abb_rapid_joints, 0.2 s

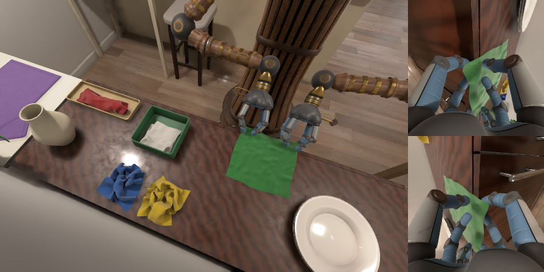R joints 55 49 -129 125 -17 -85 -49, 570 -62 8, 79 4 -61, -46 69 -56, 40, tips 0 -32 176, 29 0 175, 0 28 175, -29 0 175. L joints 57 62 -136 129 -15 -79 -38, 569 129 8, 79 -6 -61, 48 68 56, 46, tips 0 32 179, 32 0 179, 0 -33 179, -33 0 179. Torso joints 353. Base. Camera 1036 -112 745, -44 -15 -88, -35 93 2
T_ROB_R: MoveAbsJ [54.8,48.5,-129.0,125.4,-16.9,-84.6,-48.7], vmax, fine, tool0;
T_ROB_R: g_MoveTo 40.4;
T_ROB_R: Set_thumb [0.0,-31.6,175.9];
T_ROB_R: Set_index [28.6,0.2,175.0];
T_ROB_R: Set_middle [0.1,28.4,175.1];
T_ROB_R: Set_ring [-29.1,0.3,175.1];
T_ROB_L: MoveAbsJ [56.6,62.0,-135.9,128.7,-15.2,-79.4,-38.1], vmax, fine, tool0;
T_ROB_L: g_MoveTo 45.7;
T_ROB_L: Set_thumb [0.0,32.5,178.9];
T_ROB_L: Set_index [32.2,-0.4,179.1];
T_ROB_L: Set_middle [0.0,-32.8,178.8];
T_ROB_L: Set_ring [-32.5,-0.2,179.0];
Set_torso [353.3];
Set_base [0.0,0.0,0.0];

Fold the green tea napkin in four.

T_ROB_R: MoveAbsJ [55.8,48.7,-129.8,126.1,-17.2,-84.7,-48.9], vmax, fine, tool0;
T_ROB_R: g_MoveTo 46.0;
T_ROB_R: Set_thumb [0.0,-32.9,178.9];
T_ROB_R: Set_index [32.0,0.2,179.0];
T_ROB_R: Set_middle [0.1,30.8,179.1];
T_ROB_R: Set_ring [-32.0,0.3,179.1];
T_ROB_L: MoveAbsJ [57.2,62.4,-136.5,129.3,-15.6,-79.4,-37.9], vmax, fine, tool0;
T_ROB_L: g_MoveTo 37.0;
T_ROB_L: Set_thumb [0.0,27.5,178.9];
T_ROB_L: Set_index [26.6,-0.3,179.2];
T_ROB_L: Set_middle [0.0,-27.9,178.9];
T_ROB_L: Set_ring [-27.0,-0.2,179.1];
